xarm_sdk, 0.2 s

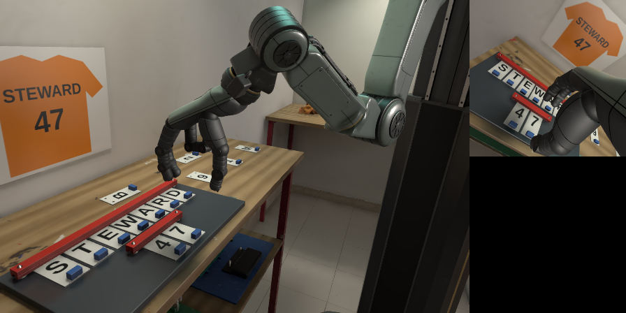R 564 44 160, 1 0 -100, 69 -72 1, 70, tips 19 12 149, 31 101 150, 8 101 150, -13 48 80. Base. Camera 689 551 381, -35 -88 -33, -94 35 6
arm.set_servo_cartesian([564.0, 44.3, 160.1, 179.5, -0.1, 43.7])
arm.set_gripper_position(514)
arm.move_thumb(19.3, 12.0, 148.7)
arm.move_index(31.1, 100.7, 150.0)
arm.move_middle(7.9, 100.8, 149.9)
arm.move_ring(-13.4, 48.2, 79.9)
base.move(0.0, 0.0, 0.0)

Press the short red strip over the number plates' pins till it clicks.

arm.set_servo_cartesian([558.8, 49.2, 162.1, 179.9, 0.2, 43.7])
arm.set_gripper_position(519)
arm.move_thumb(19.3, 11.6, 148.7)
arm.move_index(31.1, 101.1, 150.0)
arm.move_middle(7.8, 101.2, 149.9)
arm.move_ring(-13.4, 47.6, 79.2)
